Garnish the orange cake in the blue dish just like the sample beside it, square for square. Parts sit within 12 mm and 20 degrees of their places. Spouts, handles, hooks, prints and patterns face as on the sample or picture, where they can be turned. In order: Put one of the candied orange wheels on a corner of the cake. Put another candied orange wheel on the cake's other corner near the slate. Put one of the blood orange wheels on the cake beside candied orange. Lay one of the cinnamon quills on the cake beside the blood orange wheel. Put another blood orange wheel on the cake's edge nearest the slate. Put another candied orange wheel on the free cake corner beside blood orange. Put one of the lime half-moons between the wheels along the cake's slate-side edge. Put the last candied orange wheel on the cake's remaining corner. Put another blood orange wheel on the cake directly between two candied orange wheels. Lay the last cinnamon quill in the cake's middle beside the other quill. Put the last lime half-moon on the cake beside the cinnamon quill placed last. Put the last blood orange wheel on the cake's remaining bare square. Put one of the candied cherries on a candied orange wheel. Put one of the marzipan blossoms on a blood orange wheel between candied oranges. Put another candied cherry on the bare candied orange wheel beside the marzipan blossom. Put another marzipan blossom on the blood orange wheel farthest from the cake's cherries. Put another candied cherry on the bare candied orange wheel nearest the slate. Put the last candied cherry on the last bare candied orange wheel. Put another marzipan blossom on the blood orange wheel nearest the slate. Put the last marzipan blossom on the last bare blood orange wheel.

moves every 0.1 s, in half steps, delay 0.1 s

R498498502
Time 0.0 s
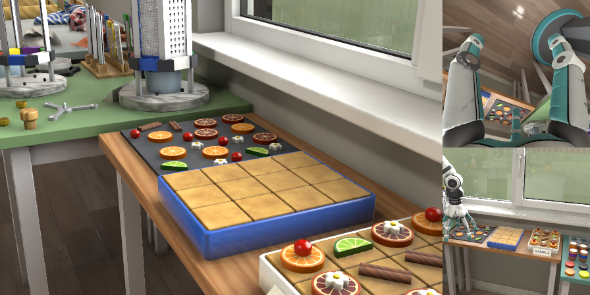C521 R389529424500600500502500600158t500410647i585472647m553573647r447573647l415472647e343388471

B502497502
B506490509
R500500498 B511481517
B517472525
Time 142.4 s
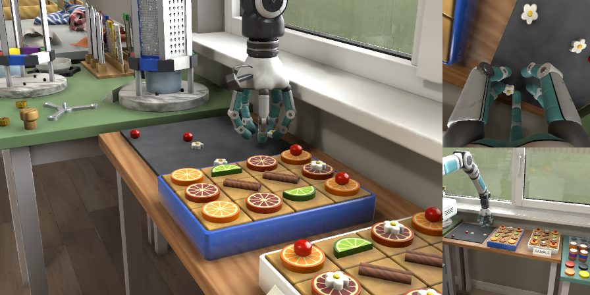C521 R514584508500600500501500600041t500472647i527491646m516522646r483525647l471490648e446450481

Rr499497500l502503499
hold
hold
Rr500496499l503503498
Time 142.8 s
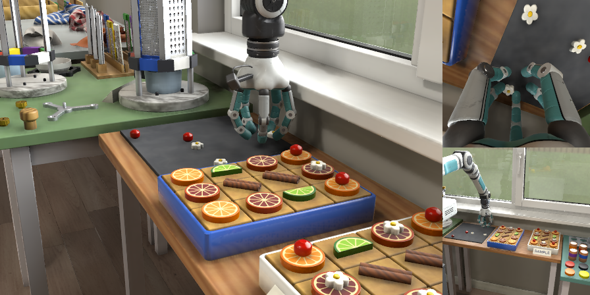C521 R514584507500600500501500600042t500472647i527491646m516522646r482525648l471491648e446450481

hold
Rr501495498
hold
Rr501495498
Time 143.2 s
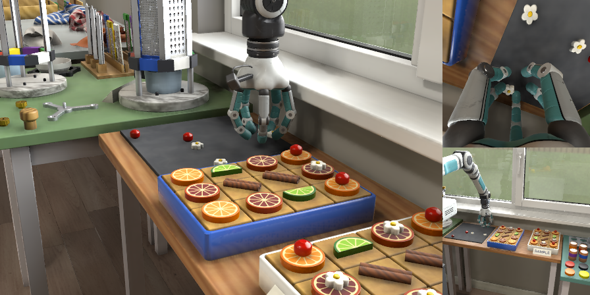C521 R514584507500600500501500600042t500472647i527491646m516522646r482524647l473491647e446450481

Rl502504499
hold
R499496496r501495499
R496484487500498500500
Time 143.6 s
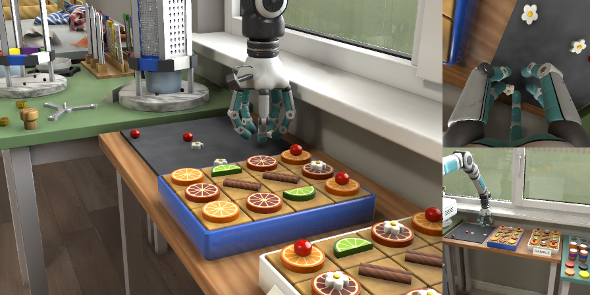C521 R514584507500600500501500600041t500472647i527491646m516522646r483524647l473490647e446450481

R490470472500496500500
R477464446500492500500
R464468421500488500500r500495498
R460476404502486500500l502505498
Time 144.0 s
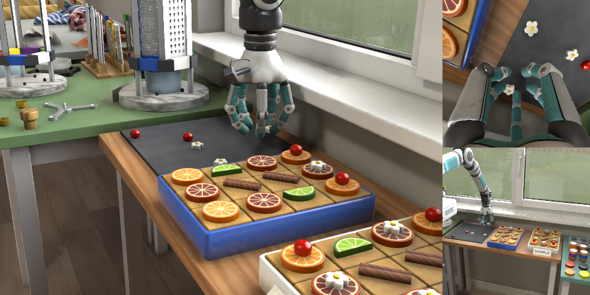C521 R512579501500600500497500600040t500472647i527491646m516523646r484523647l473490647e445442478

R457482399500484500500l502505498
R455488397500484500500r499495499l502505499
R455490399500484502500
R457492397500484502500
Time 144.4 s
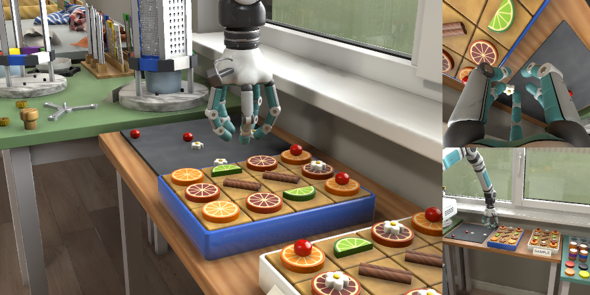C521 R503575480501600501486499599040t500472647i527491646m516523646r484523646l473491646e444429467

R457492397498484500500l502505499
R455492399498484500500r499494498
R456492403500484500500
R459496410500486500500l502506499
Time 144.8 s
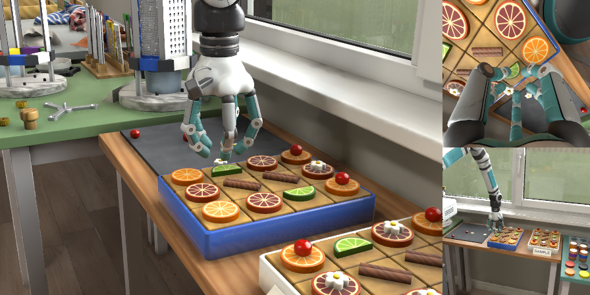C521 R493574457500600500473500596040t500472647i527491646m516523646r484523647l473491647e442422454

R465500417498488502500
R469504429498490500500
R473508442500490500500
R480512455500492500500r498494499
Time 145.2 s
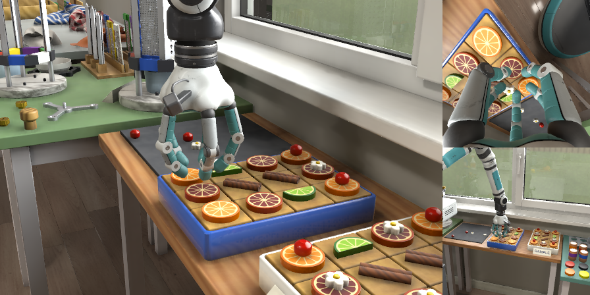C521 R485574439500600500464500593040t500472647i527491646m516523646r484523646l472491647e440420443

R484518468l503506498
R492518485498498500500
R497516496t500499499i501499500m501502500r498495498l502505498
R492508497500500500500t500495499i505498500m503504500r495498498l498504498
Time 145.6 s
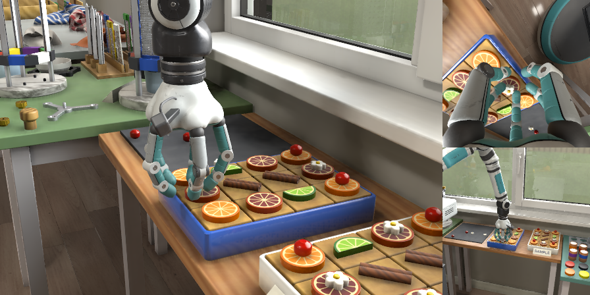C521 R482577432500600500460500592041t500472647i527491646m516523646r483524647l473491647e441422438

R489500492t500492500i508497501m505507501r493502499l493503499
Rt500489500i510497500m506509500r490505499l489501499
R496498497m505507500r492506499l489500499
Rr494506500l491499500
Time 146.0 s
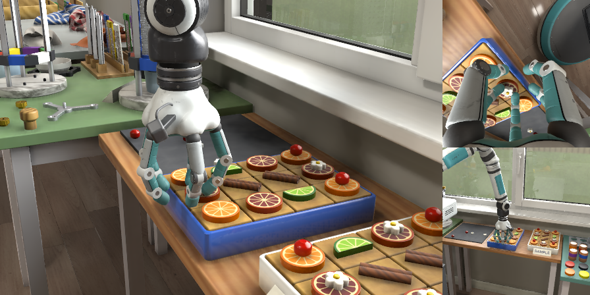C521 R481579431500600500460500592055t500464647i534489647m520528647r477527646l466492646e441422437

Rt500499500r499505500l496497500
Rr503503501l501496501
R498496500r504501501
R498482502
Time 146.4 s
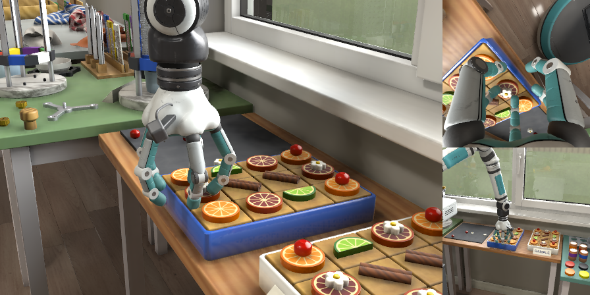C521 R481579431500600500460500592066t500460646i538488646m523533646r473533646l459489646e441422437

R494468511
R485470540
R474480571500502500500t500501500i499500500m500499500r501499500l501500500
R468490591500504500500t500505500i495502500m497496500r503496500l504501500
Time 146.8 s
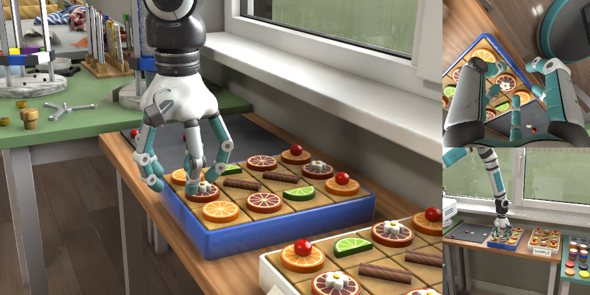C521 R480574434500600500461500592065t500460646i538488646m523533646r476533647l461488646e439418440

R467498597t500508500i492503500m495493500r505493500l507502500
R467506597500502500500t500510500i490503500m494491500r506491500l510503500
R465508596500504500500t500511500i489503500m493491500r507491500l511503500
R465508596t500507500i493502500m494492500l511504500
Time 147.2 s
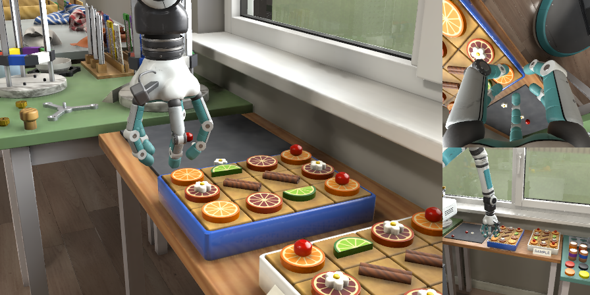C521 R473574455500600500463500593050t500467646i532490647m520527647r480527647l467489646e438415453

R467510597502502500500t500505500i495502500m497496500l504502500
R467510597502504500500t500503500i496501500m498497500r503497500l505502500
R465510596t500503499i495502498m498496498r503496498l504501498
R465510594502502500500t500501500i499500500m499499500r501499500l501500500
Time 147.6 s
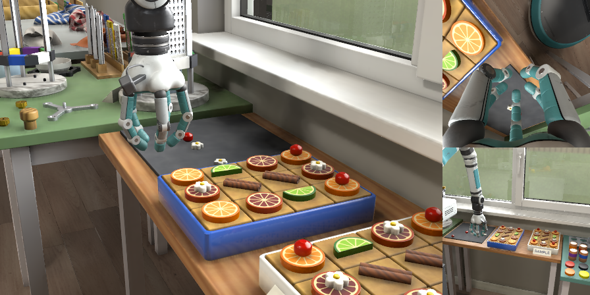C521 R466576477500600500465500594034t500475646i524492647m515520647r485521647l476492647e436416469

R465510594502504500500t500502499i497501499m498498499r502497499l503501499
R467510595t500506498i492503497m495493497r505493497l508502497
R467510597500502500500t500499500i499500500m500499500r500499500l500500501
R467510597500504500500t500498501i502499501m501502501r498502501
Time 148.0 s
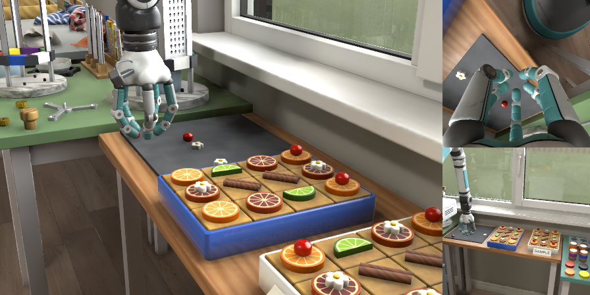C521 R458579498500600500467500594026t500478645i520493645m512517645r488517646l480494645e432418484

R468510593m503504502r497504502
R471508585502502500500t500499501
R474506575502502500500
R481504554502502500500
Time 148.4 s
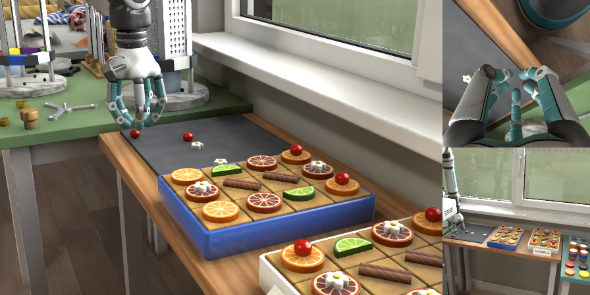C521 R451581519500600499469501595030t500476646i521493646m513518646r487518646l478493647e425422498

R488502533
R494500513
hold
hold
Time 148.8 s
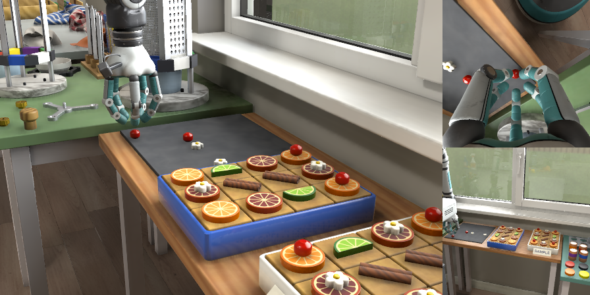C521 R448582528500600500470500595030t500477647i522493646m514519646r486519646l478493647e422424503

hold
hold
R500512498
R500526498
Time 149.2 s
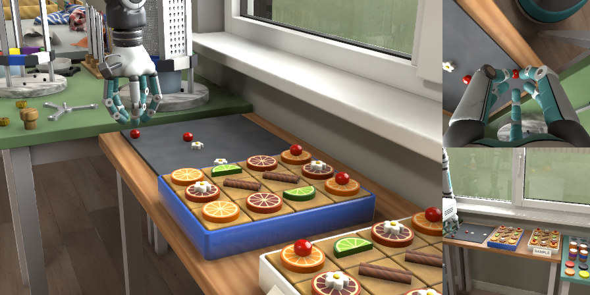C521 R449582528500600500470500595030t500477647i522493646m514519646r486519646l478493647e422424503

R500532498
R500528498t500502500i499501500m499499500r501499500l502501500
R498520498t500505500i496502500m497496500r503496500l505502500
R498512498t500505500i492503500m495493500r505493500
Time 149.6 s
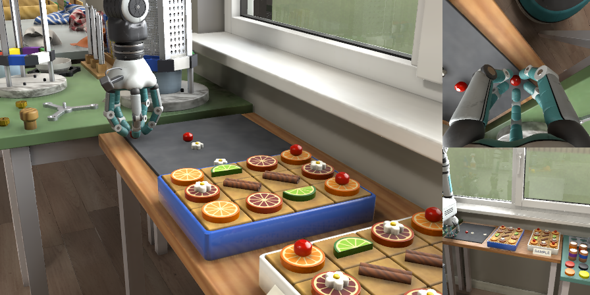C521 R449589528500600500470500595029t500478647i521493646m513518646r487518647l479493647e424430505

R500506498t500505500i496501500m497496500r503496500l506502500
Rt500505500i495501500m497496500r503496500l506502500
Rt500505500i498500500m498497500r502497500
Rt500503498i495502497m497496497r503495497l505501497
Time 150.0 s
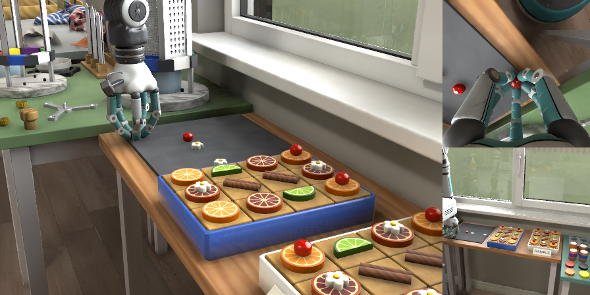C521 R449590528500600500470500595018t500483647i516495647m510514647r490514647l484495648e425431505

R496498497t500503497i493502496m496494496r504494496l506502496
R496494497
R498484498m497496497
R500476498r503496497
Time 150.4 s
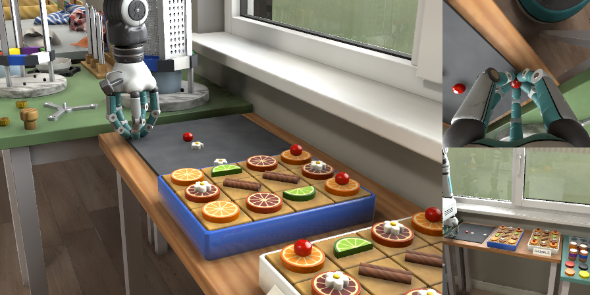C521 R449590528500600500470500595016t500483646i515495646m509513646r491513646l485495647e424431505

R500470498
R500468498
R498478498
hold
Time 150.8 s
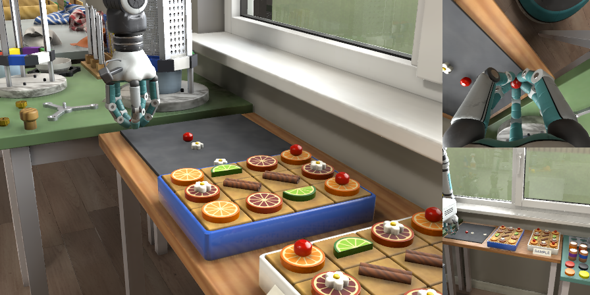C521 R449584528500600500470500595016t500483646i515495646m509513646r491513646l485495647e423426504

hold
R500498498
R501498494
R507496481
R515492462
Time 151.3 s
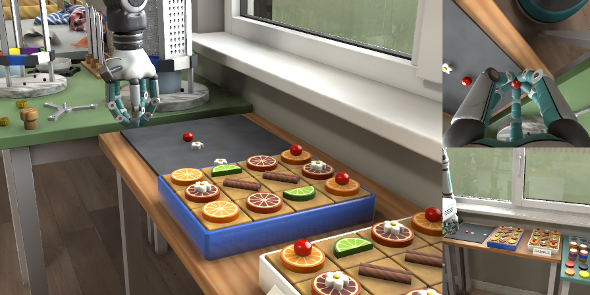C521 R449584528500600500470500595016t500483646i515495646m509513646r491513646l485495647e423425504

R525488437
R533484416
R539484404
R541484401
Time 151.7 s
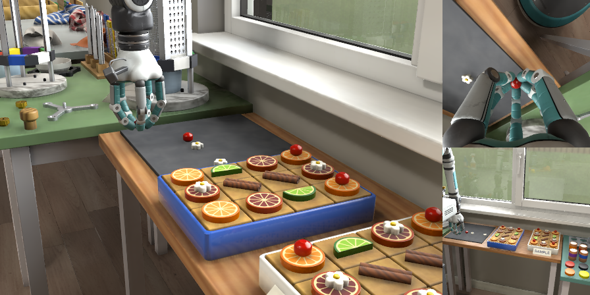C521 R454582515500600500470500595016t500483646i515495646m509513646r491513646l485495647e427422495

R540484398
R542482399
R542482399
R541484401
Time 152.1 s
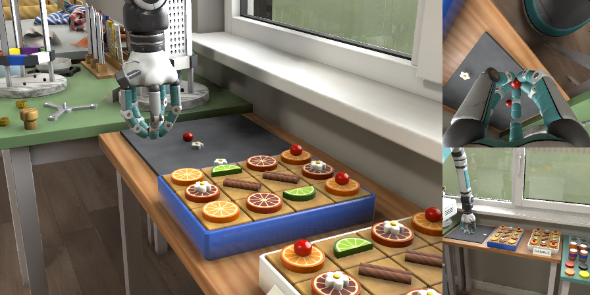C521 R463578493500600501470500595016t500483646i515495646m509513646r491513646l485495647e434419480

R541484401
R539486402500498500500
R536490412
R533492420
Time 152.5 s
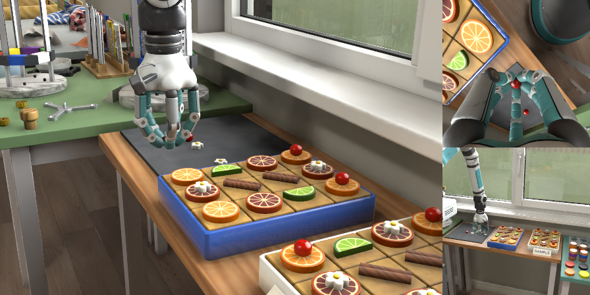C521 R473575472500600501470499595016t500483646i515495646m509513646r491513646l485495647e438417464

R527496431
R522502440
R518510456
R512516469i495503497l506502496
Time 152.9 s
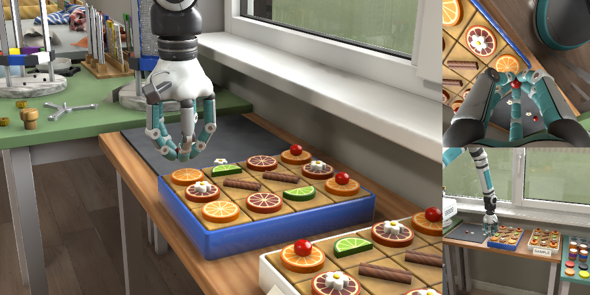C521 R479575456500600501469499595016t500483646i515495646m509513646r491513646l485495647e440418453

R504518484
R501514494t500502499i496502498m498497498r502497498l505501497
R498508500t500501500i498500500m499499500r501499500l502500500
Rt500499500i500499500m501500500r500501500l500500501
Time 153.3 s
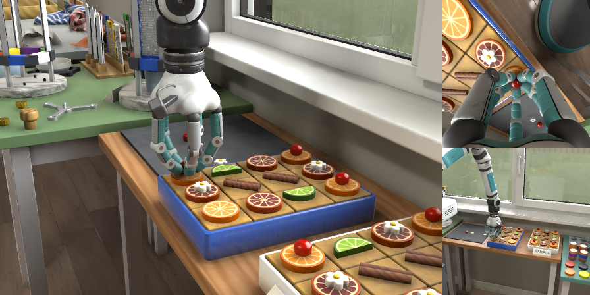C521 R481578452500600501469499595016t500483646i515495646m509513646r491513646l485495646e442422451

Ri501499500l499500500
Rt500499500m501501500r499501500l499500500
Rt500499500i501500500l498500500
Rt500497500i503499500m501503500r498502500l497499500
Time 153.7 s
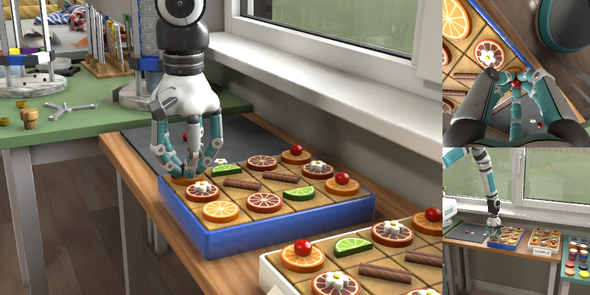C521 R481579452500600500469499595019t500482646i517494647m511514646r490514646l483495647e442422451

Rt500496500i504499500m502503500r498503500l495498500
hold
Ri503499500m502502500r498503500l496499500
Rt500499500m501502500l498499500
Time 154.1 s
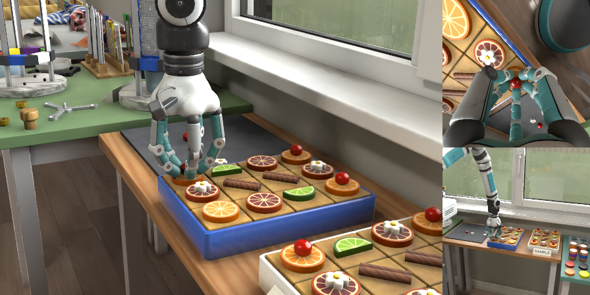C521 R481579452500600500469500595025t500478646i520493647m512516646r488516646l480493647e442422451

Rm501502500l499500500
Rr499501500
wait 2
R498482502
R498466512500502500500
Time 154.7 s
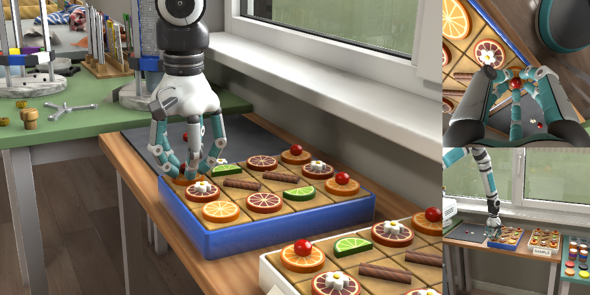C521 R481579452500600500469500595030t500477646i522493647m513519646r487519646l478493647e442422451

R496470546500506500500
R493484580500510500500
R493498598500512500500
R494506604500514500500
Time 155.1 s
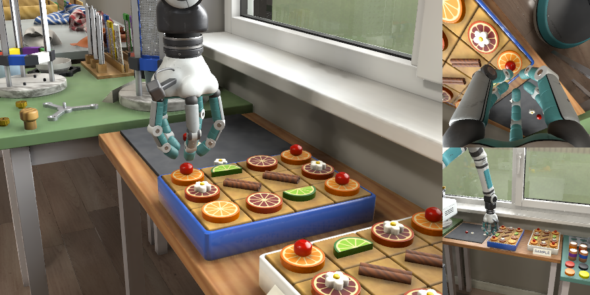C521 R480574461500600500473500596030t500477646i522493647m513519646r487519646l478493647e439418457

R492510604500514500500
R490512604500514500500
R492514604502514500500
R493516602502514500500
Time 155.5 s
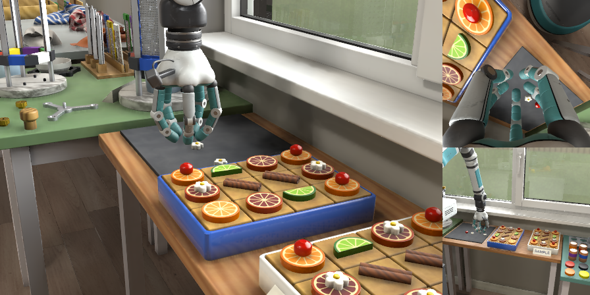C521 R479576485500600499484501599030t500477646i522493647m513519646r487519646l478493647e438421472

R493516602500514500500
R495516602500514498500
R494514594502512498500
R495512582502510500500
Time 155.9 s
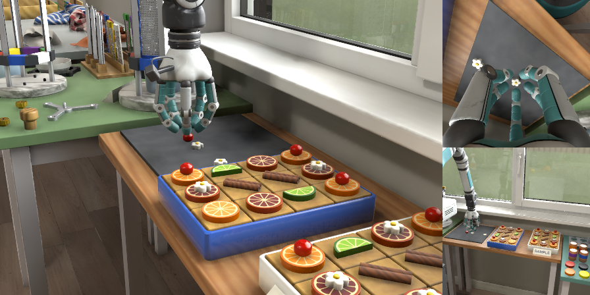C521 R478580508500600499495501600030t500477646i522493647m513519646r487519646l478493647e436427486

R496508558502508500500
R497504536502506500500
R498500516
hold
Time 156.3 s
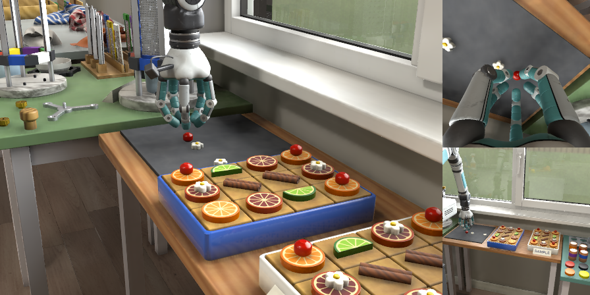C521 R477582522500600500501500600030t500477646i522493647m513519646r487519646l478493647e433431494

hold
hold
R500512498
R500524498
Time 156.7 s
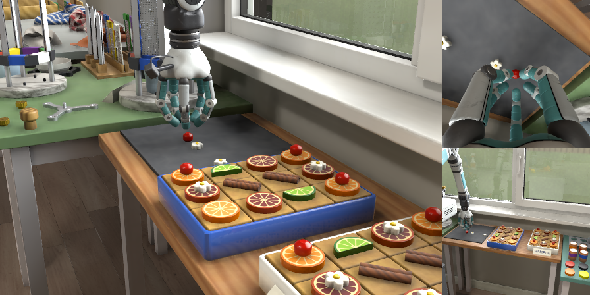C521 R477582523500600500501500600030t500477646i522493647m513519646r487519646l478493647e433432494

R499530496
R499528496t500501500i498501500m499499500r501499500l502500500
R500520498t500505500i495502500m497496500r503496500l505501500
R498512498m495493500r505493500
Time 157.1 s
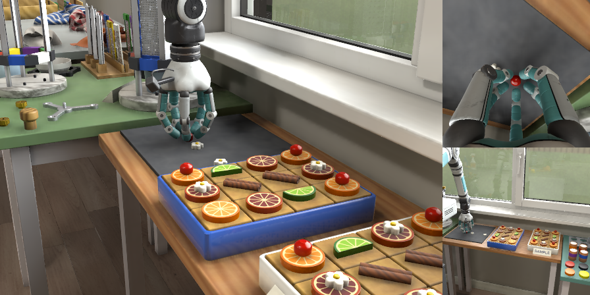C521 R477589523500600500501500600029t500478646i521493647m513518646r487518646l478493647e435437495

R498506498t500505500i495502500m497496500r503496500l505502500
Rt500505500i495502500m497496500r503496500l505502500
Rt500501500i495501500m498497500r500499500l505502500
Rt500502498i496501497m497496497r503495497l504502497
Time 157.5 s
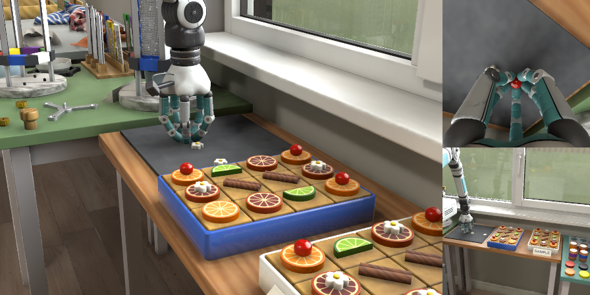C521 R477590523500600500501500600018t500483647i516495647m510514647r490514647l483495647e436439495

R498496498t500503498i494501496m496494496r504493496l506502496
R498492498t500503498i496501497m497496497r504495497l505501497
R500484498i497501498m498498498r502496498l504501498
R500478498r502497498
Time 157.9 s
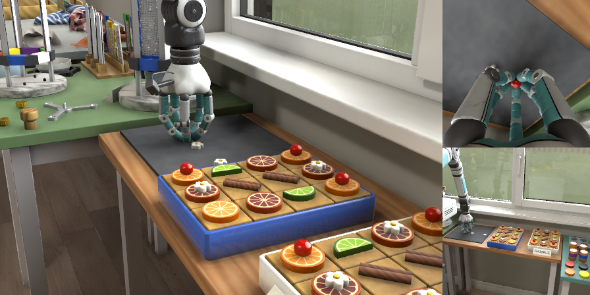C521 R477589523500600500501500600016t500483646i515495646m509512646r491513646l484494647e435438495

R498470498i497502498
R498468498
R500478498
hold
